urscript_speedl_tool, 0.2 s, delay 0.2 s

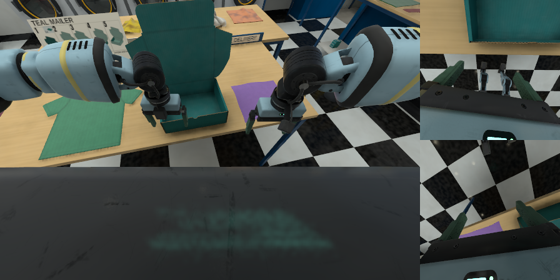R 186 384 260, 0 100 0, -100 0 0, 110. L -151 423 317, 0 100 0, 100 0 0, 110. Base. Head 0 60. Camera 560, 0 87 50, 100 0 0

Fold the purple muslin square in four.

speedl(in_tool([0.000, 0.000, 0.000, 0.00, 0.00, 0.00]), a=5) # right
rq_move(0) # right
speedl(in_tool([0.000, 0.000, 0.000, 0.00, 0.00, 0.00]), a=5) # left
rq_move(0) # left
set_base([0.084, -0.166, 0.09])
set_head([0.00, 0.00])
